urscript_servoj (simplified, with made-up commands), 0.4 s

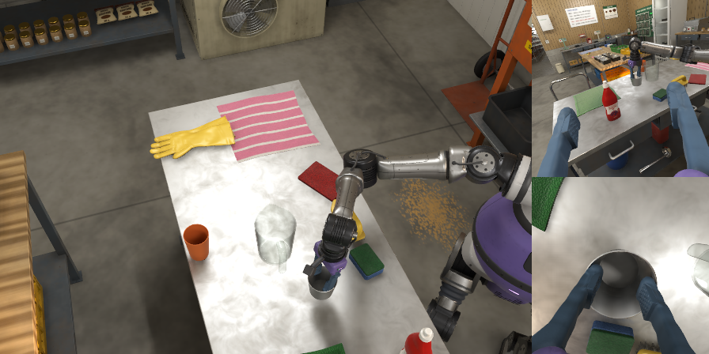R joints 54 70 -35 90 -108 105 44, 484 -536 118, 11 -8 -99, -55 -83 0, 41. L joints 42 33 1 144 -88 70 14, 332 114 364, 33 -94 -7, -94 -33 8, 100. Torso joints 160. Camera 1210 -324 1437, -57 -30 -77, -46 89 -1
right: servoj([0.9502, 1.2154, -0.6151, 1.5703, -1.8909, 1.8309, 0.7697])
right: rq_move(149)
left: servoj([0.7345, 0.5832, 0.0211, 2.5051, -1.5369, 1.2235, 0.2418])
left: rq_move(0)
set_torso([0.160])

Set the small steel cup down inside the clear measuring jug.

right: servoj([1.2818, 1.2614, -0.7816, 1.4642, -1.8342, 1.9686, 0.7518])
right: rq_move(125)
left: servoj([0.7335, 0.5832, 0.0206, 2.5055, -1.5375, 1.2232, 0.2414])
